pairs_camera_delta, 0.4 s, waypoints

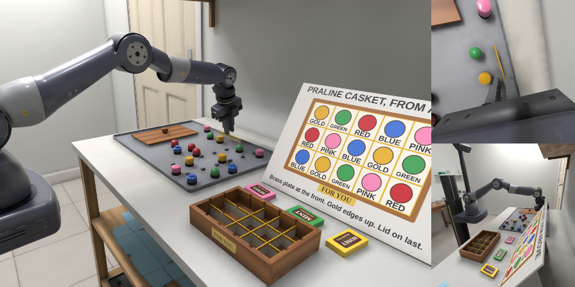R 51 -52 1141, 11 78 62, 74 -48 47, 13. Base. Camera 393, 1 -94 -34

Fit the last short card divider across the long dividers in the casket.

position x=+2 y=+18 z=+16 rotation rx=+0.1 ry=+0.1 rz=-0.1 | base forward=+0 left=+0 turn_left=+0.0
